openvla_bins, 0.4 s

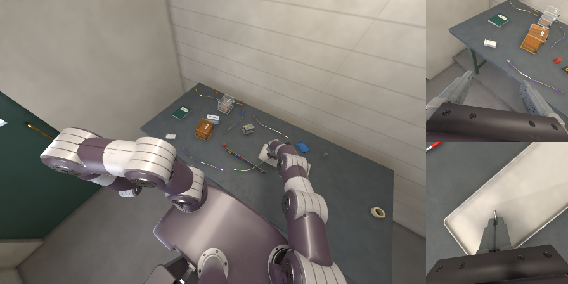R 425 98 989, 36 34 87, 47 74 -48, 5. L -302 110 758, 5 -28 96, 100 8 -3, 94. Base. Camera 907, 0 -56 -83

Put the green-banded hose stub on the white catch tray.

129 131 132 124 124 132 0 128 128 128 128 128 128 255 128 128 128
